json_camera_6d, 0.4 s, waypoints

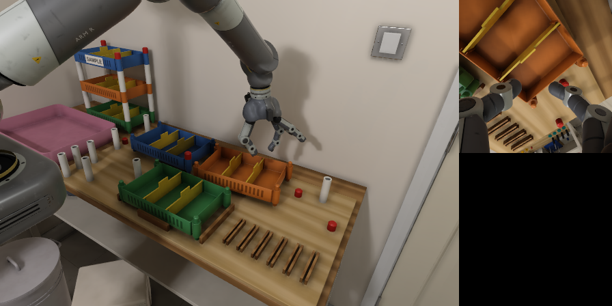R 107 -18 934, 9 84 53, 94 -25 23, 38, tips 0 -32 176, 30 123 159, 0 29 178, -30 125 156. Camera 1422, 3 -87 -50
{"arm": {"position": [0.107, -0.018, 0.934], "rotation": [-0.330, -0.474, 0.817, 0.939, -0.252, 0.233], "gripper": 0.038, "thumb": [0.000, -0.032, 0.176], "index": [0.030, 0.123, 0.159], "middle": [0.000, 0.029, 0.178], "ring": [-0.030, 0.125, 0.156]}}

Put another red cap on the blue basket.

{"arm": {"position": [0.199, 0.022, 0.928], "rotation": [-0.638, -0.398, 0.659, 0.766, -0.413, 0.493], "gripper": 0.038, "thumb": [0.000, -0.032, 0.176], "index": [0.030, 0.125, 0.157], "middle": [0.000, 0.029, 0.178], "ring": [-0.030, 0.124, 0.157]}}
